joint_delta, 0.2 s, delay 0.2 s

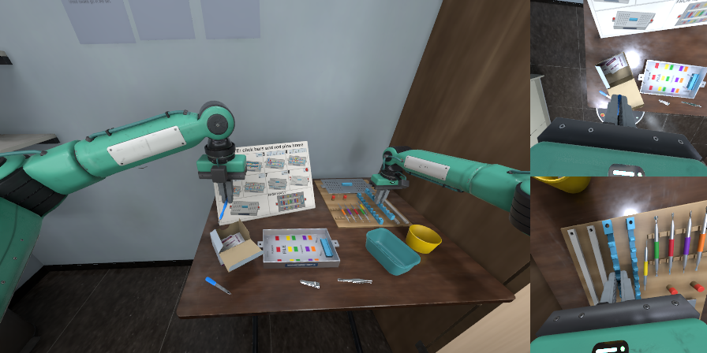R joints 102 46 -118 54 -72 80 4, 727 -515 824, 0 0 -100, 0 100 0, 9. L joints 102 29 -79 101 104 -103 -109, 537 82 1001, 0 -1 -100, -8 -100 1, 5. Torso joints 480. Base. Camera 146 -5 1295, 86 -3 -50, -4 -100 0

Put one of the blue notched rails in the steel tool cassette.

R571514489605495530421491 L500500500500500500500495 B500500500
